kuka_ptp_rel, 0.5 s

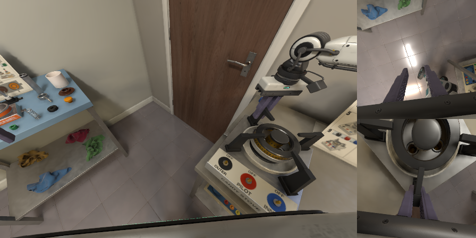R joints 118 61 -123 96 -77 82 33, 466 -370 123, -1 0 -100, 5 100 0, 15. L joints 113 89 -87 112 101 -114 -121, 330 449 229, 0 0 -100, 54 -84 0, 44. Torso joints 388. Base. Camera 148 -6 494, 65 -5 -76, -7 -100 0

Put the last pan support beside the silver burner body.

R: PTP_REL {A1 -0.73, A2 0.13, A3 -0.11, A4 0.06, A5 -0.40, A6 -0.75, A7 -0.03}
R: GRIP(29.5)
L: PTP_REL {A1 -0.01, A2 -0.09, A3 -0.01, A4 -0.04, A5 0.00, A6 0.00, A7 0.04}
